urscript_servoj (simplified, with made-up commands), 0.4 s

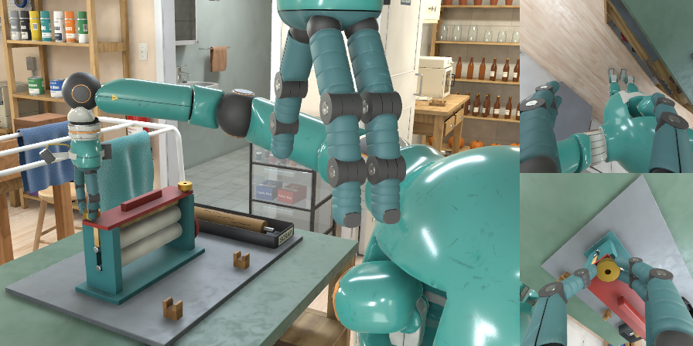R joints 84 84 -64 63 -84 98 -101, 492 -546 1050, 0 0 -100, 18 -98 0, 23, tips 0 -20 145, 12 19 146, -12 21 146. L joints 143 73 -79 96 -44 115 -25, 317 195 1325, 0 0 -100, 0 -100 0, 126, tips 0 75 145, 12 -74 147, -12 -74 147. Torso joints 476. Base. Camera 449 521 1416, -26 -93 -27, -96 27 1
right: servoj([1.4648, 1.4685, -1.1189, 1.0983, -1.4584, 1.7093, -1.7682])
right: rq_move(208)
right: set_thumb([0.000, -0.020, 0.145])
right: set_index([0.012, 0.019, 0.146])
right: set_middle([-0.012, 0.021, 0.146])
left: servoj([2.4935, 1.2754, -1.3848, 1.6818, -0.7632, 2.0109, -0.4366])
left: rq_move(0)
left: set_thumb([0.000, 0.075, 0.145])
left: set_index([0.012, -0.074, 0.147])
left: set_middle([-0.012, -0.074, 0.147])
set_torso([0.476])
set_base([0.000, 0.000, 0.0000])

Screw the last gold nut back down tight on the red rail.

right: servoj([1.4814, 1.4807, -1.1514, 1.1082, -1.4392, 1.6920, -0.8680])
right: rq_move(238)
right: set_thumb([0.000, 0.011, 0.127])
right: set_index([0.012, -0.005, 0.135])
right: set_middle([-0.012, -0.007, 0.134])
left: servoj([2.4932, 1.2780, -1.3847, 1.6848, -0.7622, 2.0103, -0.4362])
set_base([0.000, 0.000, -0.0001])
